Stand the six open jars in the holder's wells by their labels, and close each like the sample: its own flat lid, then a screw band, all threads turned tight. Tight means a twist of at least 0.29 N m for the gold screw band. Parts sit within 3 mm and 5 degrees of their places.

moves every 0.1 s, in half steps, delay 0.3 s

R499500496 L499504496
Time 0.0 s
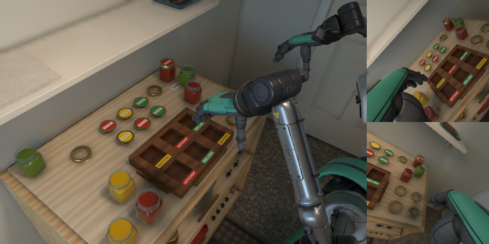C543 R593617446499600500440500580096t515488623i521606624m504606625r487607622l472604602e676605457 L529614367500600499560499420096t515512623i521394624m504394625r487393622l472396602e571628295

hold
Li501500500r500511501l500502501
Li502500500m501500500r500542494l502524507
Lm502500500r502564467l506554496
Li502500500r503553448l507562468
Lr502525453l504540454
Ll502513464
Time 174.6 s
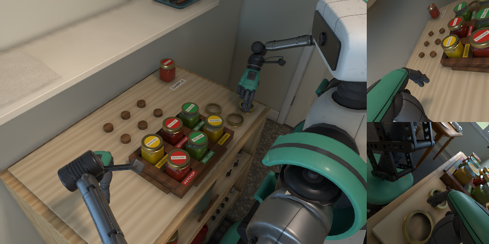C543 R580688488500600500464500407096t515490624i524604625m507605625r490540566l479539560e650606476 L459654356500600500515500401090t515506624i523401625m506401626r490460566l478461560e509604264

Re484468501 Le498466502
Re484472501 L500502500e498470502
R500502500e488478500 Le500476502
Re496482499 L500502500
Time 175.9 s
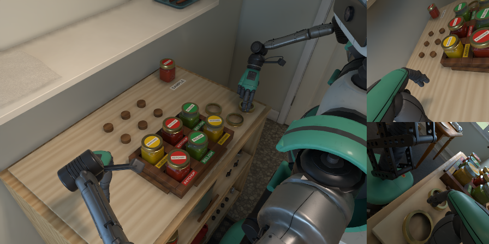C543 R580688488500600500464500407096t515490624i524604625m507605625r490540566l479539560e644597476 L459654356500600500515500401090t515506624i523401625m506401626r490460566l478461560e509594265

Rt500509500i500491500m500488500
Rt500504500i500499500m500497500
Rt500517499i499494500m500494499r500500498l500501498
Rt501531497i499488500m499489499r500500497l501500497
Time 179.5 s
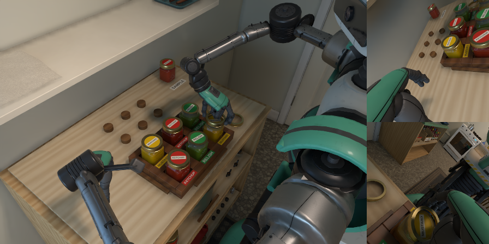C543 R536667436500600500593500463067t515507624i524588625m506589625r490543556l478542551e585593465 L459654356500600500515500401090t515506624i523401625m506401626r490460566l478461560e509594265

R500506498500524500500
R500506498500548500500
R502506500500576500500e543504527
R502506500500596500500t501526497i498487500
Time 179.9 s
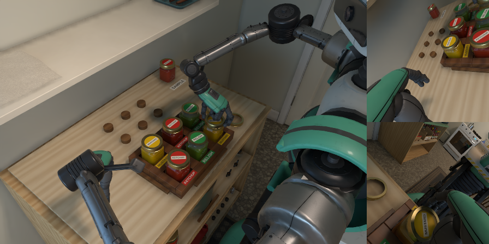C543 R536669436500600500590500457067t515506624i524588625m507589625r490543556l478542551e585593465 L459654356500600500515500401090t515506624i523401625m506401626r490460566l478461560e509594265

R502506498498608500500t501528497i498486500m499487499e579500540
R500506498498610500500t502529496m499487498
R500506498498610500500e590492532
R500506498500608500500
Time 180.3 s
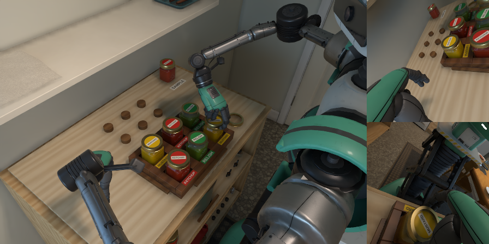C543 R536669437500600500538500408067t515506625i524588626m507588625r490543556l478542551e597594472 L459654356500600500515500401090t515506624i523401625m506401626r490460566l478461560e509594265

R500506498500608500500e592480519
R500506498498606500500
R500506498498594500500t501527497i498487500m500489499e562470506
R502506498500578500500
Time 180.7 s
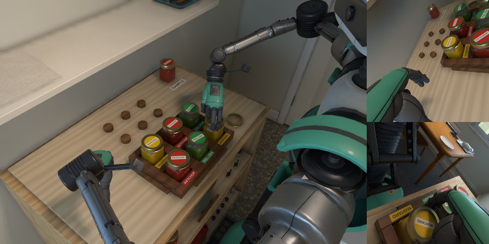C543 R536669437500600501472501404067t516506624i524588626m506588625r490543556l478542551e615591477 L459654356500600500515500401090t515506624i523401625m506401626r490460566l478461560e509594265

R500506498500570500500t501525498i498489500m500490499
R500506498500564500500e516466497
R501506496498560500500e520498499
R501506496498558500500t502526498e525524502
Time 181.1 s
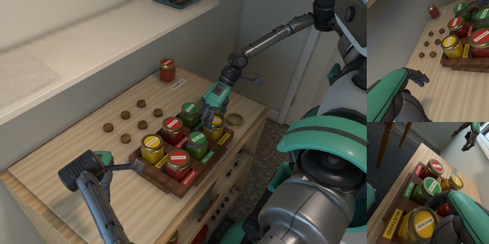C543 R536669437500600500422500437067t515506624i524588626m506588625r490543556l478542551e624585478 L459654356500600500515500401090t515506624i523401625m506401626r490460566l478461560e509594265

R502506498500560500500t504528497i499488500m501489499e523536502
R502506498502568498500t505529496i499487499m501488498
R500506498500580498500
R500506498500592500500t505529496i498486499m500487498
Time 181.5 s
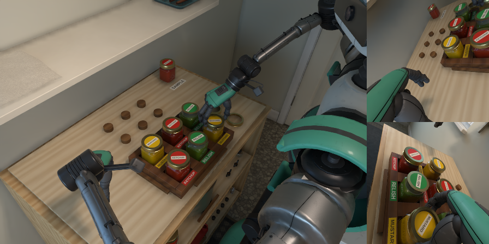C543 R537669436500600500402500481067t513506624i524588626m506589625r490543556l478542551e629588478 L459654356500600500515500401090t515506624i523401625m506401626r490460566l478461560e509594265

R500506498500602500500t505528497e439528498
R500506498500606500500t504525498i498487500m500488499
R498506498502608498500t503523498i498489500m500490499
R498506498502610498500t503520498i499490500m500491499e393528477
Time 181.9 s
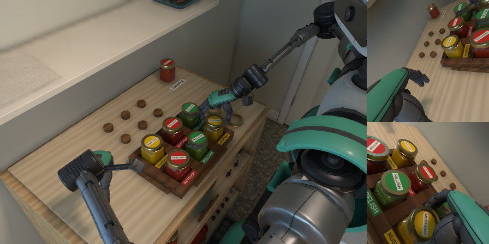C543 R537670437500600499407500538067t515507624i523588625m506589625r490543556l478542551e623595478 L459654356499600500515500401090t515506624i523401625m506401626r490460566l478461560e509594265

R500506498502610498500t502520499
R500506500502600498500
R500506498500582498500e438526470
R500506498500556498500t503522498i499489500e458506480
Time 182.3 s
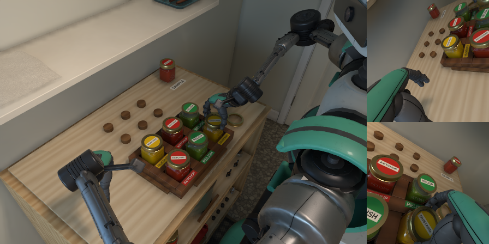C543 R536670436499600500461500592067t515506624i523588625m506589625r490543556l478542551e603602474 L459654356499600500515500401090t515506624i523401625m506401626r490460566l478461560e509594265

R500504500500528498500t503525498i499488500m500489499
Rt503526497i498487500m500488499
hold
R500506500500500500500
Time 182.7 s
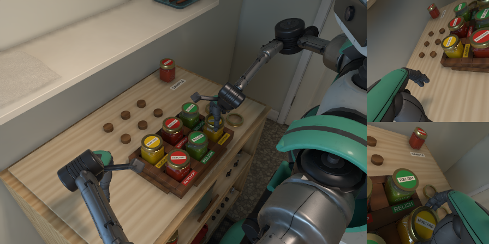C543 R536670436500600500502500600067t515507624i524588625m506589625r490543556l478542551e594605469 L459654356500600500515500401090t515506624i523401625m506401626r490460566l478461560e509594265

hold
hold
R500504500t501513500i500493500m501494500e498490500
R500502500500496500500t500499500i500499500m500499500e496478503
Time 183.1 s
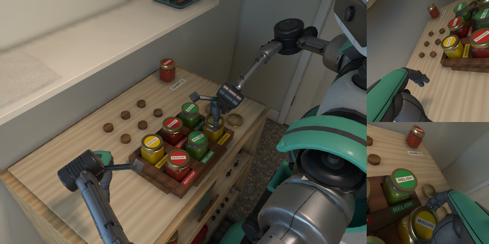C543 R536670436500600501503499600067t516507624i523589625m506589625r490543556l478542551e594605469 L459654356500600500515500401090t515506624i523401625m506401626r490460566l478461560e509594265

R500504500500476500500i500501500m500501500e508466511
R500504500498452500500t500499500i500502500m500502500
R502502500498426500500t500499500i500502500m500502500
R502502500498406500500t499498500i500503500m500503500
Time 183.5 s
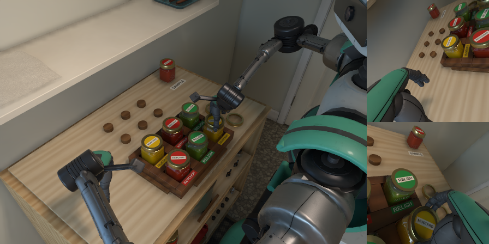C543 R536670436500600501496499600070t516505624i523590625m506590625r490543556l478542551e594601470 L459654356500600500515500401090t515506624i523401625m506401626r490460566l478461560e509594265

R502500500500396502500t499492500i500507500m500507500r500499504l500499503
R502500500500392502500t499493500i500505500m500505500
R502502500498392502500r500498507l501498506e604472517
R500502500498394502500r500500504l501499503
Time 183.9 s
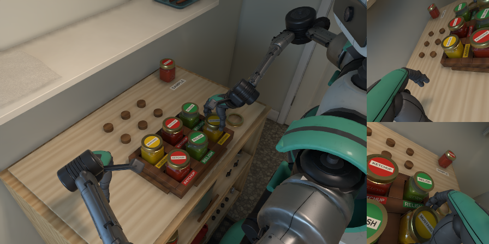C543 R536670436500600500437500578077t515502624i523594625m506594625r490543556l478542551e608596476 L459654356500600500515500401090t515506624i523401625m506401626r490460566l478461560e509594265

R500500500498402502500r500501503l500500503e567468503
R500500502498408502500r500500502l500500502
R498500502498420502500i501500500r500500502
R498500502498436502500
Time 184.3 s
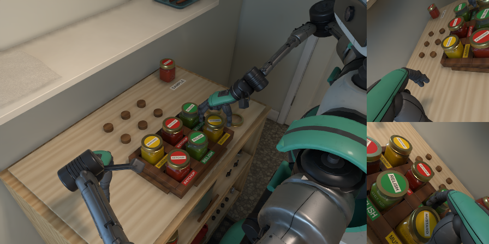C543 R537670436501600500401501513085t515497624i523597625m506597625r490542563l478540556e626591478 L459654356500600500515500401090t515506624i523401625m506401626r490460566l478461560e509594265

R498500502498446500500r500499501l501500501
R499502504500448500500r500499501e486478498
R496502503500444502500e498522502
R498504500500438500500r500499501l500499501e503554506
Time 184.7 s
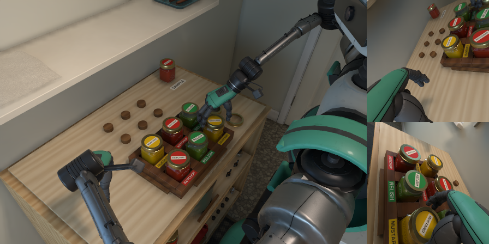C543 R537670436500600500409500459085t515497624i524597625m506597625r490541565l478540558e626583478 L459654356500600500515500401090t515506624i523401625m506401626r490460566l478461560e509594265

R500500500500434500500e494558503
R502504500500426500500
R500502500498410502500
R500502498498398500500
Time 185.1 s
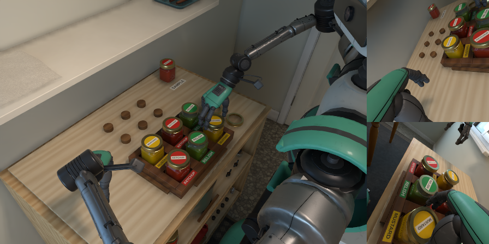C543 R537670436501600500436501423085t515497624i524597625m506597625r490540566l478539559e625591478 L459654356500600500515500401090t515506624i523401625m506401626r490460566l478461560e509594265

R498502498500394500500e412512484
R498502500500392502500
R500502500500392502500e408500472
R502504500502392500500
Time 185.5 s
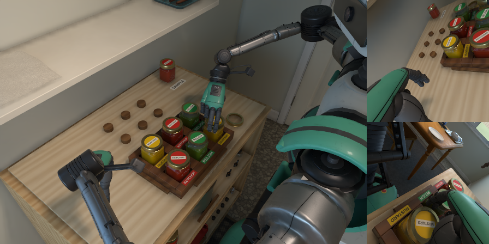C543 R536670436500600500504500400085t515497624i524597625m506597625r490540566l478539559e611597476 L458654356499600500515500401090t515506624i523401625m506401626r490460566l478461560e509594265

R500504502502394500500e417492463
R498504502502402500500e425480462
R498502502502416500500
R500502502504442499500
